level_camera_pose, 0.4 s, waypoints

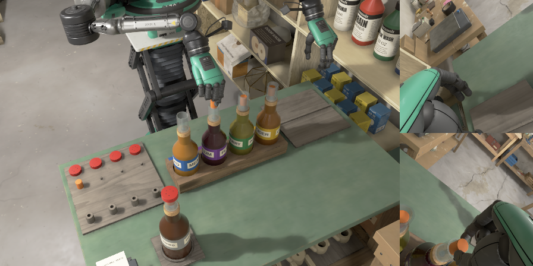R 18 746 867, -1 100 -1, 44 0 -90, 7, tips 16 31 125, 15 61 127, 7 44 68, -10 41 60, -22 40 55. L 358 786 1093, -1 100 0, -48 0 88, 53, tips 15 -13 124, 24 -80 126, 7 -81 125, -10 -40 66, -22 -40 59. Base. Camera 1043, -2 71 70, 100 3 0
R504686467499600499544500410007t500500500i500500500m500500500r500500500l500500500 L589697523499600500452500588053t500500500i500500500m500500500r500500500l500500500 B500500500

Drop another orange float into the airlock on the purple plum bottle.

R504688467499600499544499410000t500506499i500493498 L589696523499600500452500588053r500500499
